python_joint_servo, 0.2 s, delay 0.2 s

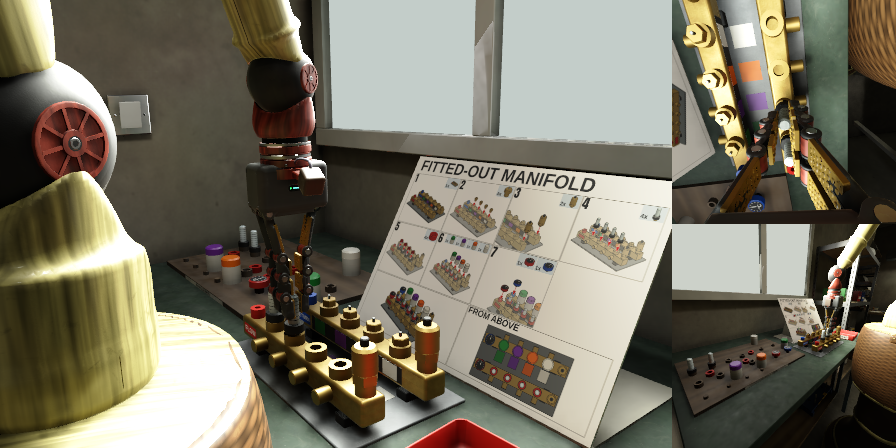R joints -39 -11 40 124 0 27 -58, 286 210 962, 0 0 -100, -99 -12 0, 12. Torso joints 261. Base. Camera 104 -442 1215, 34 91 -22, 93 -36 -3
arm.servo_j([-0.689, -0.197, 0.694, 2.166, 0.000, 0.472, -1.005])
arm.gripper.move(0.012)
torso.move(0.261)
base.move(0.000, 0.000, 0.000)

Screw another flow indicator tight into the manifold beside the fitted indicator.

arm.servo_j([-0.693, -0.196, 0.693, 2.167, -0.006, 0.475, -0.010])
arm.gripper.move(0.007)
